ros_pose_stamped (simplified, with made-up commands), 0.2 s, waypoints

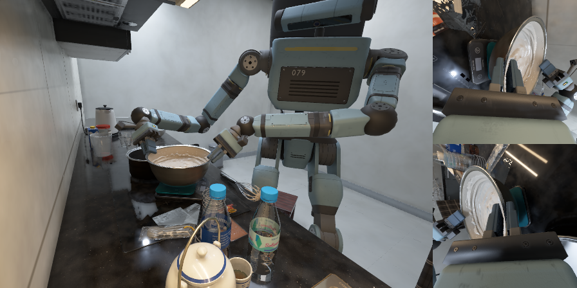R 492 -589 160, 54 54 -64, 6 -78 -62, 10. L 475 -353 159, 53 -58 -62, 3 -71 70, 9. Camera 1119 -183 397, -94 -23 -27, -25 97 4
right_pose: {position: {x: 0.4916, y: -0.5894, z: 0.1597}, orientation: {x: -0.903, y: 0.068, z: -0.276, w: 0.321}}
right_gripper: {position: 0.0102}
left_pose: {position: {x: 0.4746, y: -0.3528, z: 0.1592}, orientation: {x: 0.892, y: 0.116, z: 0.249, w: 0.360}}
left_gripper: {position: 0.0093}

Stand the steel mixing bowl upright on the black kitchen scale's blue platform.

right_pose: {position: {x: 0.4942, y: -0.5976, z: 0.1437}, orientation: {x: -0.903, y: 0.057, z: -0.272, w: 0.329}}
right_gripper: {position: 0.0000}
left_pose: {position: {x: 0.4732, y: -0.3649, z: 0.1441}, orientation: {x: 0.889, y: 0.127, z: 0.247, w: 0.365}}
left_gripper: {position: 0.0000}
